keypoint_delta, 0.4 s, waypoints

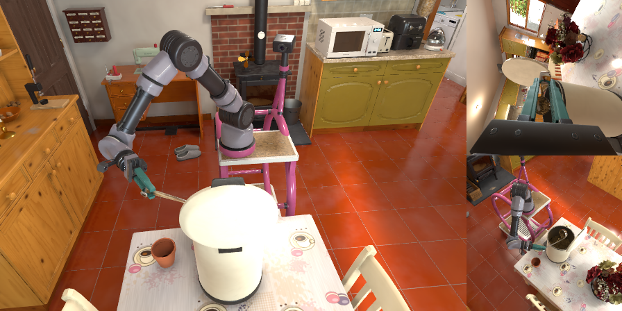R -255 574 609, 64 16 -75, -24 97 0, 19. Camera 1793, -1 59 81, 100 2 0

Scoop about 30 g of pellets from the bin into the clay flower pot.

R500501500498506500504489500
